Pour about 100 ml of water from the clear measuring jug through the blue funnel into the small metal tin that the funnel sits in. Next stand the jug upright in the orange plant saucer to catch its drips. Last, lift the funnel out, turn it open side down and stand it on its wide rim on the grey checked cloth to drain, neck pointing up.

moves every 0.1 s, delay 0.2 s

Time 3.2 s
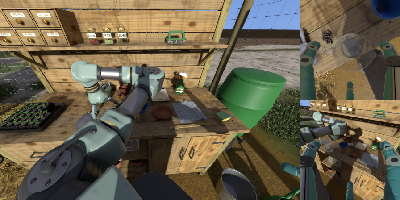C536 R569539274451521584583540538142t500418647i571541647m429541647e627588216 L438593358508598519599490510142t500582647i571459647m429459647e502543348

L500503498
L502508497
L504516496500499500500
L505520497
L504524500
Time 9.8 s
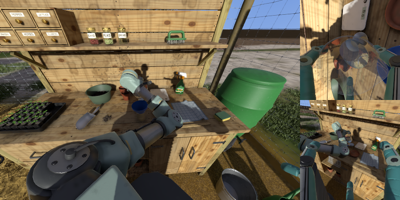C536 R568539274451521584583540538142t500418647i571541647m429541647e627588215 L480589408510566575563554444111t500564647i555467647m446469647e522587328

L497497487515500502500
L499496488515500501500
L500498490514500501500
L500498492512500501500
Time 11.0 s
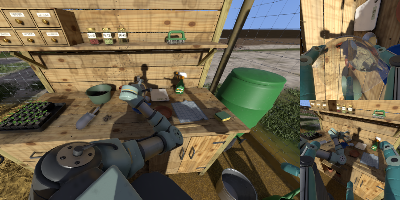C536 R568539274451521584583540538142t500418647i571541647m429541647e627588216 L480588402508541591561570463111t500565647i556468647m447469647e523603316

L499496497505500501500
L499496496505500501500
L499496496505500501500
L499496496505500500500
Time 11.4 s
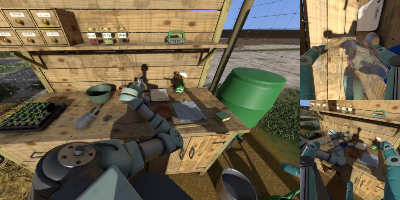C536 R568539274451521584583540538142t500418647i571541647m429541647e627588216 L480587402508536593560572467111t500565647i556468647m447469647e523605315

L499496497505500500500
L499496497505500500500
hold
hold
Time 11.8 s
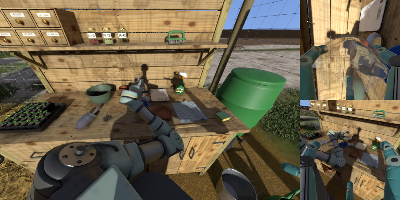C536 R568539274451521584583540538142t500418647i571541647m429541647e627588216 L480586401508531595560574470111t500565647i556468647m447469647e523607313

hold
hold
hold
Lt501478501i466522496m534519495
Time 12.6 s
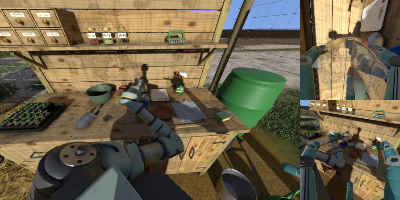C536 R569539274451521584583540538142t500418647i571541647m429541647e627588216 L480586401508530595560575472111t500564647i555468647m447469647e523607312

hold
hold
hold
hold
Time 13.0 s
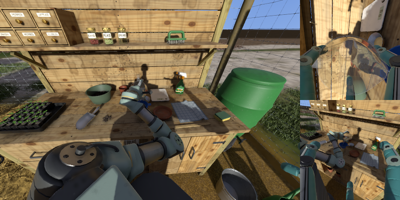C536 R569539274451521584583540538142t500418647i571541647m429541647e627588216 L480586401508530595560575472111t500564647i555468647m447469647e523607312

hold
hold
hold
hold
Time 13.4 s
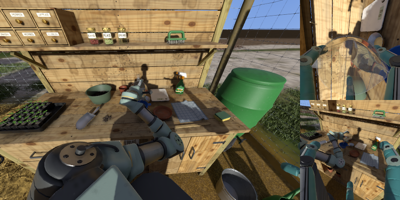C536 R569539274451521584583540538142t500418647i571541647m429541647e627588216 L480586401508530595560575472111t500564647i555468647m447469647e523607312

hold
hold
L499499500498500500500
L499500501496500500500
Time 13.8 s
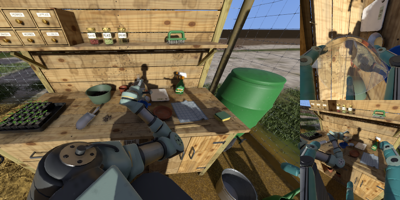C536 R569539274451521584583540538142t500418647i571541647m429541647e627588216 L480586401508530595560575472111t500564647i555468647m447469647e523607312

L498501503492500499500
L498502504490500499500
L498502506487500498500
L498502506486500498500
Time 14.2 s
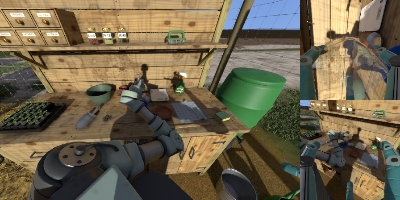C536 R569539274451521584583540538142t500418647i571541647m429541647e627588216 L480587402508536593560573467111t500564647i556468647m447469647e523604316

L498500507485500498500
L497499507485500498500
L498497507486500498500
L497497507488500498500
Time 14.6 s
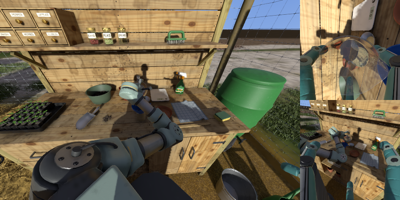C536 R568539274451521584583540538142t500418647i571541647m429541647e627588216 L480589404509551585562564455111t500564647i556468647m447469647e522595323

L498498506490500499500
L498498504493500500500
L499498501496500500500
hold
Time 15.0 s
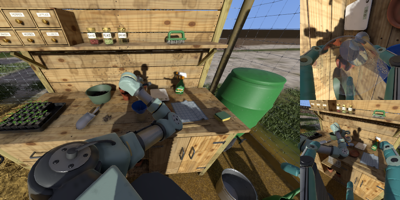C536 R568539274451521584583540538142t500418647i571541647m429541647e627588216 L479589407510564577563555446111t500564647i556468647m447469647e522588328

L499497499
hold
hold
hold
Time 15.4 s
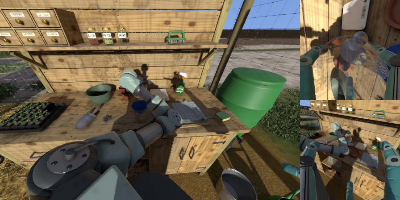C536 R568539274451521584583540538142t500418647i571541647m429541647e627588216 L479589407510566575563554444111t500564647i556468647m447469647e522587329

hold
L501498499499500500500
L504497499497500499500t501479501i465522496m533519496
L510497501492500499500t501479501
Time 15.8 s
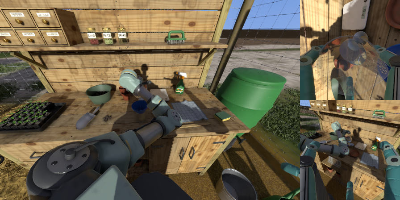C536 R568539274451521584583540538142t500418647i571541647m429541647e627588216 L479589407510566575563554444111t500564647i556468647m447469647e522586329

L515496502488501498500t501479501
L521496503485501498500t501479501
L525496503483501498500t501479501
L529497502482501498500t501479501
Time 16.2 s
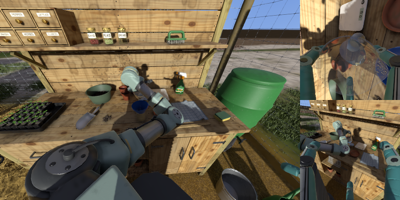C536 R568539274451521584583540538142t500418647i571541647m429541647e627588216 L483589408511573567564547439111t500564647i555468647m447469647e523579330

L531498501481501498500t501479501
L533499498481501498500t501479501
L535500496481501498500t501479501
L538502493481501498500t501479501
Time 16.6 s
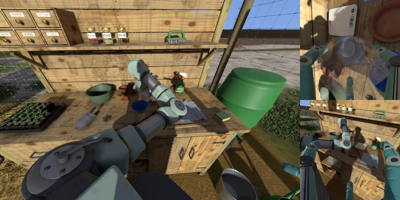C536 R568539274451521584583540538142t500418647i571541647m429541647e627588215 L494589409514586549564530429111t500564647i555467647m447469647e525569332

L539504490482501498500t501479501
L539506486483501498500t501479501
L538508483484501498500t501479501
L535510481486502498500t501479501
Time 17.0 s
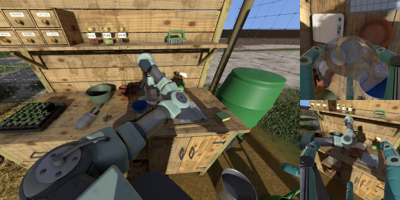C536 R568539274451521584583540538142t500418647i571541647m429541647e627588215 L507591406516595528564512424111t500564647i555467647m447469647e526562331

L532512480488502499500t501479501
L526512481491502499500t501479501
L521510484493501499500t501479501
L513507489t501479501
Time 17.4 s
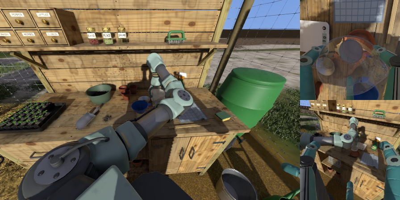C536 R567536270452521585584540538142t500418647i571541647m429541647e624585211 L519593396518598510561497421111t500564647i555467647m447469647e527557325

L508504493t501479501
L503501496499500500500t501479501m532519496
Lt501479501
Lt501479501
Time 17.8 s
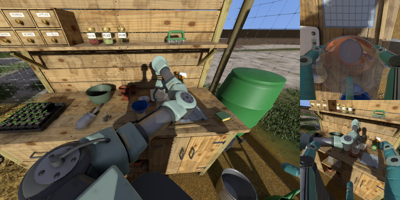C536 R567536270452521585584540538142t500418647i571541647m429541647e624585211 L524596392519598506561493421111t500564647i555467647m447469647e528559323

L498497499t501479501
Lt501479501
Lt501479501m532518496
Lt501479501
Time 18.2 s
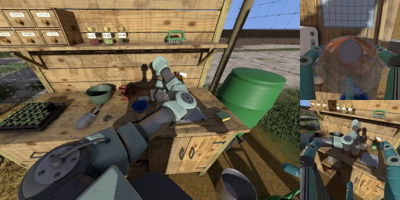C536 R567536270452521585584540538142t500418647i571541647m429541647e624585211 L525596392518598505561492421111t500564647i555467647m447469647e528559323

L498497499t501479501
Lt501479501
Lt501479501
Lt501479501
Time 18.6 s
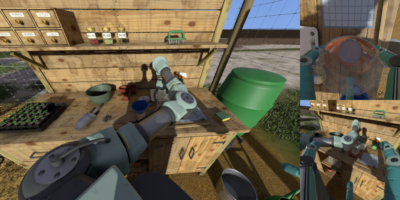C536 R567536270452521585584540538142t500418647i571541647m429541647e624585211 L524596392518598505561492421111t500564647i555467647m447468647e528558323

L498498499t501479501
Lt501479501
Lt501479501
L498499498t501479501
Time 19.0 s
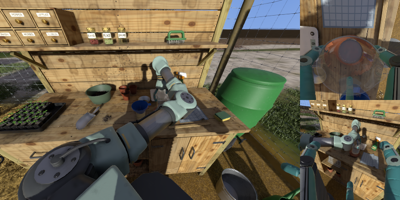C536 R567536270452521585584540538142t500418647i571541647m429541647e624585211 L524596392518598505561492421111t500564647i555467647m447468647e528559323

L498503498t501479501
L498509498t501479501
L499515499t501479501
L499517499t502479501
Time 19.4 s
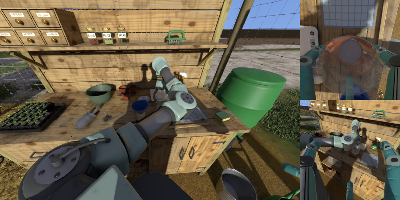C536 R567536270452521585584540538142t500418647i571541647m429541647e624585211 L524597392518598505561492421111t500564647i555467647m447468647e528560323

L499516499t502479501
L498512499t502479501
L498507499t502479501
L498502499t502479501
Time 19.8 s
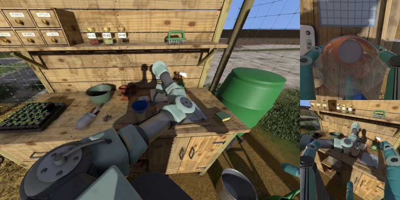C536 R567536270452521585584540538142t500418647i571541647m429541647e624585211 L524604392518598505561492421111t500564647i555467647m447468647e528565323

Lt502479501
Lt502479501
Lt502479501
Lt502479501
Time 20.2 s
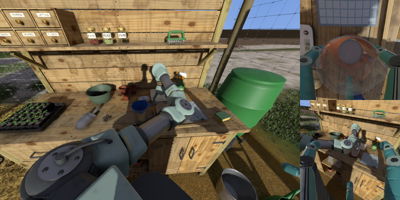C536 R567536269452521585584540538142t500418647i571541647m429541647e624585211 L524605392518598505561493421111t500564647i555467647m447468647e528566323

Lt502479501
L498501499t501489501i482511501m516509500
Lt500501500i500500501m500500501
Lt500501500i501499500m499499500
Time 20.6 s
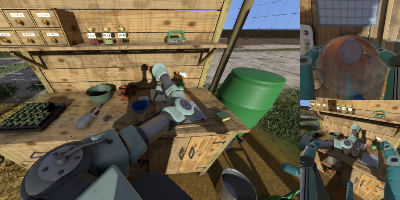C536 R567536270452521585584540538142t500418647i571541647m429541647e624585211 L524605392518598505561493421111t500564647i556467647m447468647e528566323

Lt500502500i502499500m498499500
Lt500502500i502499500m497499500
Lt500506501i506497501m492496500
Lt500514501i512493500m485492500
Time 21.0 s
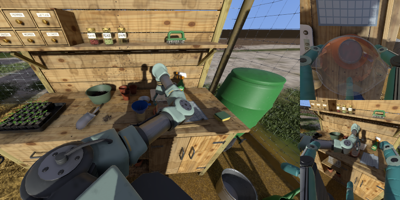C536 R567536270452521585584540538142t500418647i571541647m429541647e624585211 L524605392518598505561493421118t500568646i559465647m445467647e528567323

L499499500t500512500i512494499
Lt500508499i506497499
Li501500500
Lt500501500
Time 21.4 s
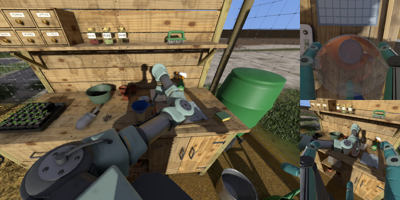C536 R567536270452521585584540538142t500418647i571541647m429541647e624585211 L524606392518598505561492421142t500581647i572458646m430459647e528567323

Lt500499500
L498496499
L497492498
L496484498
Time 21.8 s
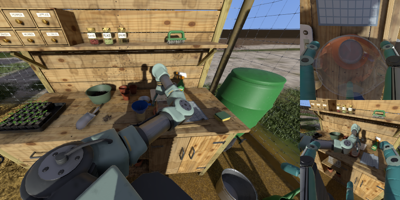C536 R567536270452521585584540538142t500418647i571541647m429541647e624585211 L524606392518598505561492421142t500582647i571459646m429458647e528567323

L495475498
L493464498
L492457497
L490454498502501501500
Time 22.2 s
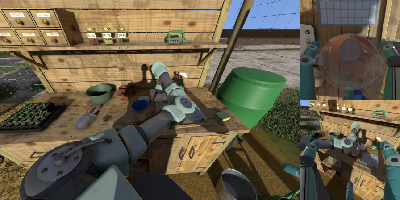C536 R567536270452521585584540538142t500418647i571541647m429541647e624585211 L523600392518598505561493421142t500582646i571459646m429458647e528561323

L490458499505502502500
L490467501509504503500t500491500i492504500m507505499
L491477504513505505500t500488500i489506500m510507499e506496494
L491486506516507506500t500489500i490506500e508511491
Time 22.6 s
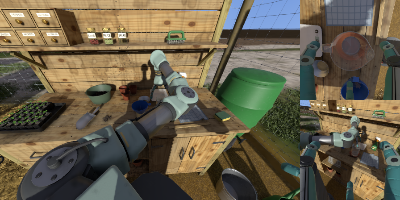C536 R567536270452521585584540538142t500418647i571541647m429541647e624585211 L520585392517598508560496420142t500581647i571459647m430459647e529550323

Re499502501 L491492508518508508500t500492500i491506500m509505500e509520490
L490495508519508509500t500494500i490506500m511506500
L491495509519508510500t500495500i490506500m511506500
L491495508519508511500t500494500i490505500m510506500
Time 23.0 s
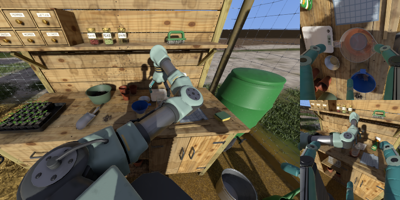C536 R568539274451521584583540538142t500418647i571541647m429541647e627588216 L518584398511596526553516417117t500567647i557467647m442467647e534558323

L490495508518508512500t500493500i490506500m510506500e500538494
L491494508517508513500t500492500i490506500m510506500e494545498
L491494508516508514500t500492500i490506500m510506500e487549503
L492496508516508515500t500492500i490506500m510506500
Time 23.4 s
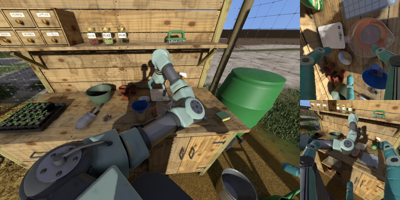C536 R567536270452521585584540538142t500418647i571541647m429541647e624585211 L514579398502589546540541418093t500559647i545474647m455474647e533566316

L491495507515508516500t500491500i490506500m511506500
L492494507515508516500t500492500i489506500m511506500
L492492506514507516500t500489500i489506500m511506500
L492492506513507517500t500488500i489506500m510506500
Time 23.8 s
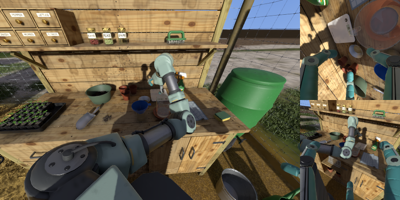C536 R567536270452521585584540538142t500418647i571541647m429541647e624585211 L511577402492578562523562425067t500548647i533481647m467481647e529581316

L492492506512507518500t500488500i495503500m505503500
L492492506512507519500t500487500i496503500m504502500
L493492506511507519500i498501500m501501500
L493492505510506519500t500494498i490506497m509505497
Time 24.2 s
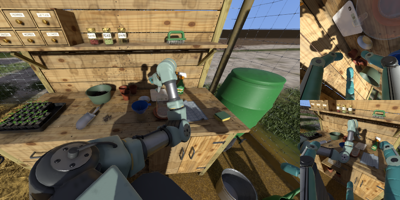C536 R567536270452521585584540538142t500418647i571541647m429541647e624585211 L509574405483564575502576435042t500534647i523487647m477487647e526590315

L493491504509506520500t500496500i499500500m501500500
L494491503509506520500t500495499i495503498m506503498
L494491503508506521500t500489497i490506495m510506495
L494492502507506521500t500499501i503498501m497499501
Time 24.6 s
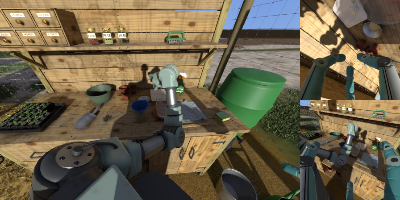C536 R567536270452521585584540538142t500418647i571541647m429541647e624585211 L507571407475550583478581445029t500526646i518490646m482489646e521598314

L494492501506506521500t500503501
L494493500506506521500t500505502i508495503
L494493498505505521500
L495495497504505521500
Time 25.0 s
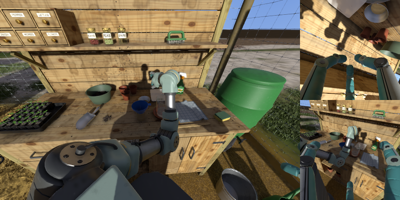C536 R567536270452521585584540538142t500418647i571541647m429541647e624585211 L505568408471536589454576454028t500523646i519489646m481490646e516605314

L494495496504505521500
L495497495503506521500
L495498493503506521500
L495500491502506521500
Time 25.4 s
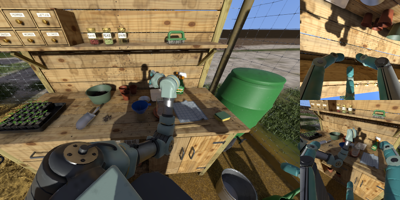C536 R568539274451521585583540538142t500418647i571541647m429541647e627588216 L504569411468523592434564461032t500524647i521488647m479488647e512614317

L495502489501506521500
L494504487501506522500
L495506486500506522500
L495509484500506522500
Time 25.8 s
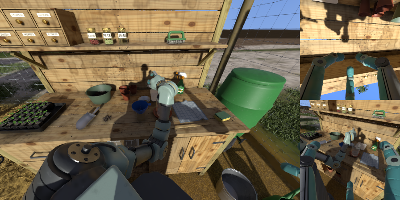C536 R568539274451521584583540538142t500418647i571541647m429541647e627588216 L503570408471513595417545468032t500524647i521488647m479488647e505621315

L495511482500506521500
L494514479500507521500
L495517477500507520500
L494519476499507520500
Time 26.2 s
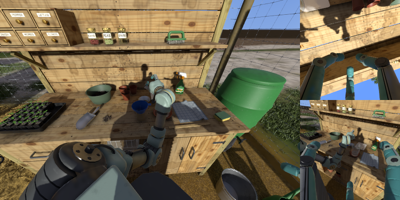C536 R569539274451521584583540538142t500418647i571541647m429541647e627588216 L502573402475506597406521475032t500524647i521488647m479488647e497629310

L495523474499507520500
L494526472499508521500
L494529469499509521500
L493532467500509521500
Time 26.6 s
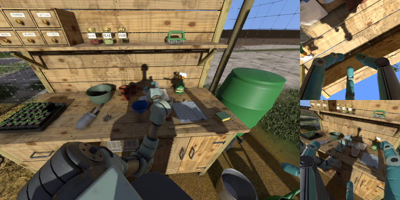C536 R569539274451521584583540538142t500418647i571541647m429541647e627588216 L501580394483502599402496483032t500524647i521488647m479488647e484638302

L494534465500508520500
L494535466500508519500
L495533468500507518500
L495528473501506515500
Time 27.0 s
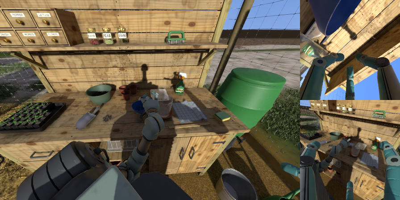C536 R569539274451521584583540538142t500418647i571541647m429541647e627588216 L499592382493499600404471493032t500524647i521488647m479488647e466645290

L496520480501505510500
L498511488500503506500
hold
L499501498
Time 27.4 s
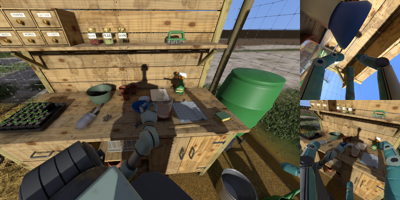C536 R564538272453521585584540537142t500418647i571541647m429541647e621587213 L496600373503498600410456502032t500524647i521488647m479488647e449645281

hold
hold
hold
L499501503
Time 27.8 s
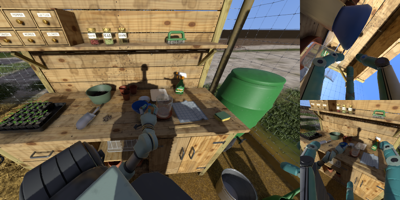C536 R564538272453521585584540537142t500418647i571541647m429541647e621588213 L496601372504499600411454503032t500524647i521488647m479488647e449646281

L500504508
L500507515500500499500
L500509519
L500508520
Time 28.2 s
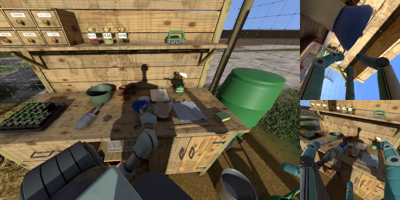C536 R564538272453521585584540537142t500418647i571541647m429541647e621587213 L496602374504499600411454503032t500524647i521488647m479488647e448645282

L499504519500500499500
L499500516
L499499514
L500499511
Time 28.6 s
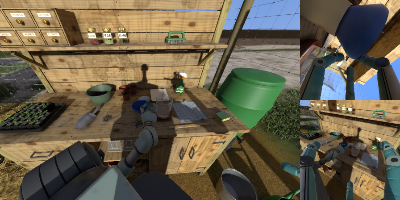C536 R564538272453521585584540537142t500418647i571541647m429541647e621587213 L496605381503499600411455502032t500524647i521488647m479488647e447644287

L500499508
hold
hold
hold
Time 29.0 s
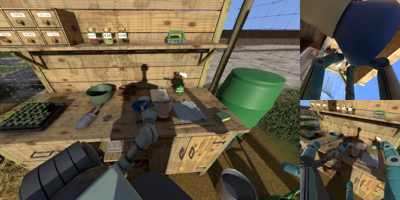C536 R564538272453521585584540537142t500418647i571541647m429541647e621587213 L496605385504499600410455502032t500524647i521488647m479488647e447643290

Lt500495500i496503500m505502500
hold
Lt500494500i495503500m505503500
Lt500495500i495503500m505503500
